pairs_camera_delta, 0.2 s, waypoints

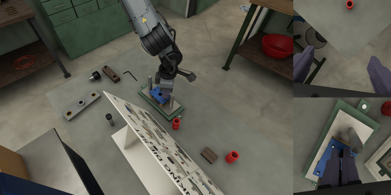R 84 -13 693, 4 61 79, -17 79 -60, 8. L 418 55 335, -9 66 74, 28 -70 66, 94. Base. Camera 627, -5 -61 -79

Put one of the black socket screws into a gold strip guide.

R: position x=+0 y=+6 z=+8 rotation rx=+0.1 ry=+0.4 rz=-0.3 grip=-8 | L: position x=+0 y=+0 z=+0 | base forward=+0 left=-1 turn_left=+0.0
